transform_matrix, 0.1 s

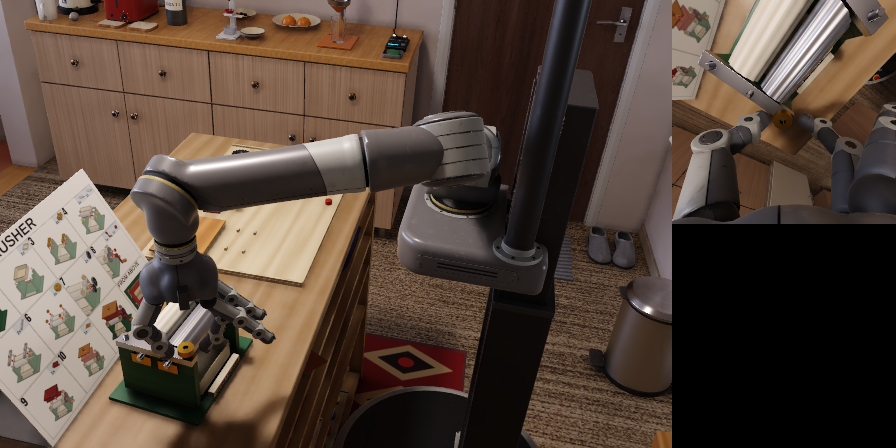R 437 513 145, 0 0 -100, -85 -53 0, 37, tips 0 -31 176, 30 124 158, 0 29 178, -30 125 157. Base. Camera 37 1229 877, 19 -82 -53, -97 -25 4
matrix: 0.528 -0.849 0.001 0.437 -0.849 -0.528 -0.001 0.513 0.002 0.000 -1.000 0.145; gripper: 0.037; thumb: 0.000 -0.031 0.176; index: 0.030 0.124 0.158; middle: 0.000 0.029 0.178; ring: -0.030 0.125 0.157
base: 0.000 0.000 0.000

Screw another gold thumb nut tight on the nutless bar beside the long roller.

matrix: 0.628 -0.778 0.001 0.438 -0.778 -0.628 -0.001 0.513 0.002 0.000 -1.000 0.146; gripper: 0.038; thumb: 0.000 -0.032 0.176; index: 0.030 0.125 0.156; ring: -0.030 0.125 0.156
base: 0.000 0.000 -0.001
